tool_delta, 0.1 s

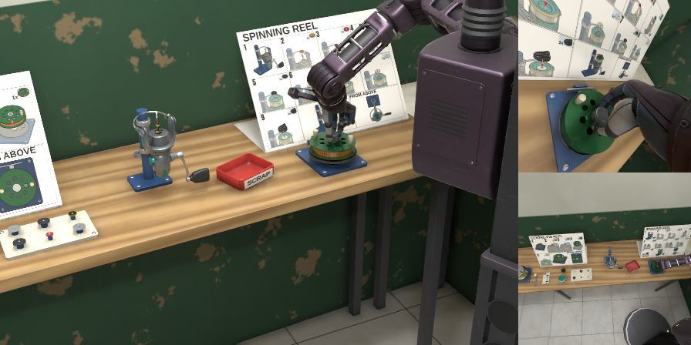R 156 790 1639, -1 100 0, 42 0 91, 26, tips 13 20 104, 20 59 106, 6 58 105, -8 34 55, -18 33 50. Base. Camera 1620, -1 48 88, 100 2 0

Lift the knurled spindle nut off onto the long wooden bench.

R501501498499499552499t500500500i500500500m500500500r500501499l500500500 B500500500
